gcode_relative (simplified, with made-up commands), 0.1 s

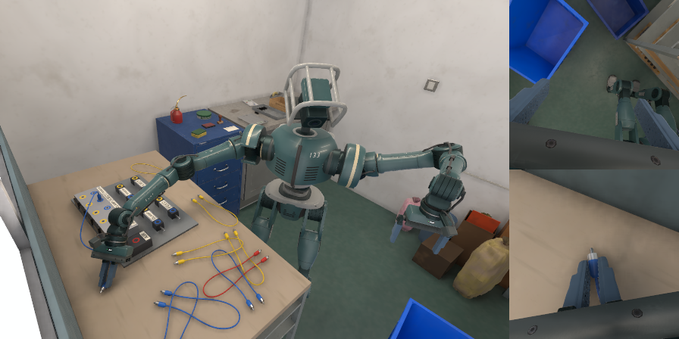R 699 -480 19, 64 10 -76, 18 -98 3, 12. L 381 412 242, 0 0 -100, 0 -100 0, 110. Base. Camera 1092 78 817, -83 -22 -52, -30 95 8

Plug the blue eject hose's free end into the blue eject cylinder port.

T1 G91 G1 X-9.5 Y-3.9 Z20.6 A-3.2 B-0.1 C2.1 S0.0
